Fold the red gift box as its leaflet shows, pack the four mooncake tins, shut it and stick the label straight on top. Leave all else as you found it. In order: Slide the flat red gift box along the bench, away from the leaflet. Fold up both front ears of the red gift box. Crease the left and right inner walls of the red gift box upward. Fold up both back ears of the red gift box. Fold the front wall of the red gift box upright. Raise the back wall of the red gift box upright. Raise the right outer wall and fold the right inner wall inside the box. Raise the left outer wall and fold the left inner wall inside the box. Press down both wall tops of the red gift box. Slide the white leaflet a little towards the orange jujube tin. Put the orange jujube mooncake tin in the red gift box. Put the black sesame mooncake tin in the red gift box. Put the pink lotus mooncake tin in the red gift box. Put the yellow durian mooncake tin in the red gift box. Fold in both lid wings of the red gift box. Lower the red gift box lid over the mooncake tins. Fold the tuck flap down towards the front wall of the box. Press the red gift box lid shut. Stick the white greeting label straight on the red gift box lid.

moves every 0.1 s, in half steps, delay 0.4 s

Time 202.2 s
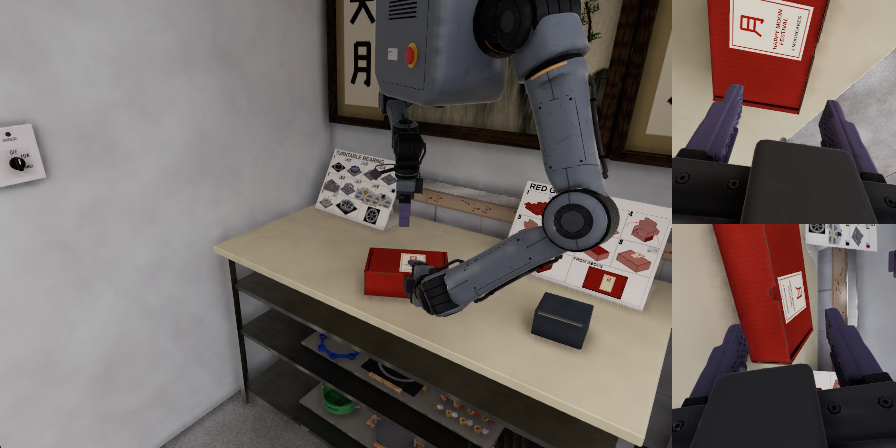C523 R547651508493533594506406534070e596572415 L547627548501600503481503402070e547553635

hold
hold
hold
hold
hold
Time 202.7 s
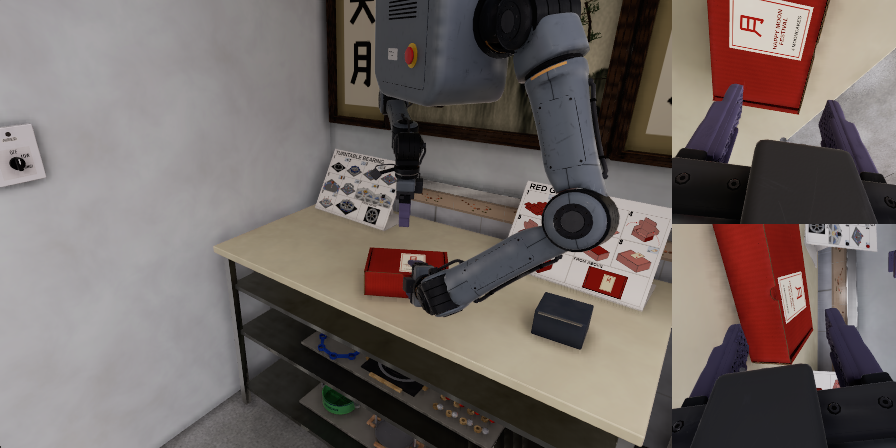C523 R547651508493533594506406534070e596572415 L547627548501600503481503402070e547553635

done
